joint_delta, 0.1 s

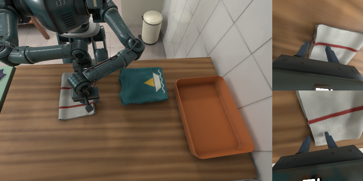R joints 86 -12 -86 81 -96 99 -93, 357 134 25, 2 -10 -100, 10 -99 10, 48. L joints 76 34 -71 89 81 -98 -121, 509 150 24, 0 -8 -100, 11 -99 8, 57. Torso joints 260. Base. Camera 751 349 665, -41 6 -91, 7 100 3

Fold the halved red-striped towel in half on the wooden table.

R497499499495500497496500 L496504500508497505498500
